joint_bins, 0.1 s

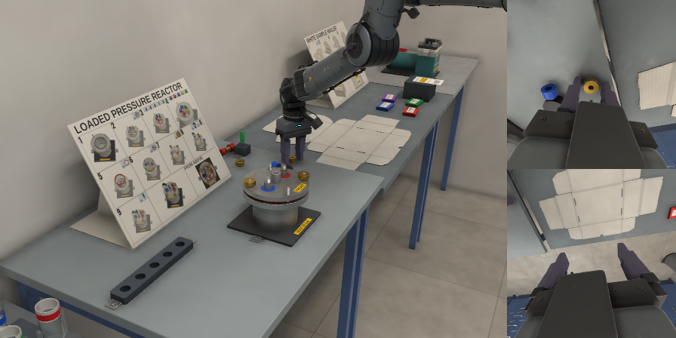R joints -40 12 -7 138 31 -98 -18, 200 -270 1099, 0 0 -100, 0 -100 0, 94. L joints 6 -2 -35 58 -4 -63 7, 352 42 837, 0 0 -100, -52 -85 0, 40. Torso joints 727. Base. Camera -234 1425 1510, 41 -80 -43, -89 -46 1

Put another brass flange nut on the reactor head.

128 128 128 128 128 128 128 255 128 128 128 128 128 128 128 9 128 128 128 128
